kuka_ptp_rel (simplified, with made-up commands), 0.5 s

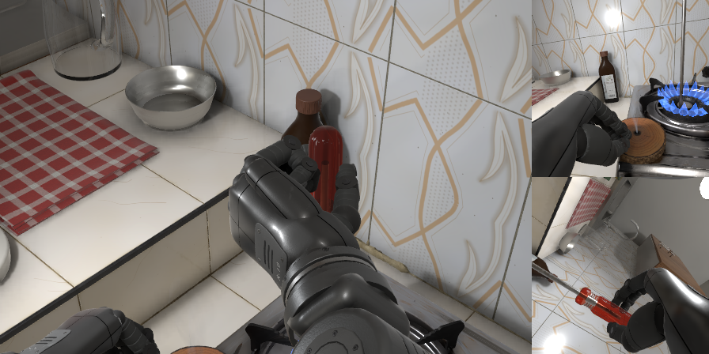R joints 86 5 -62 42 -67 21 43, 786 55 275, 98 20 -3, -20 98 -2, 17, tips 15 30 124, 24 63 125, 7 63 125, -10 43 56, -22 41 51. L joints 61 38 -65 85 14 -39 92, 690 167 31, 49 -42 -76, -87 -32 -38, 0, tips 14 -42 123, 22 -51 126, 4 -50 125, -13 -51 122, -28 -53 109. Torso joints 265. Base. Camera 387 -188 626, 63 47 -61, 60 -80 0

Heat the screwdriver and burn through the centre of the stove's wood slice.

R: GRIP(2.4)
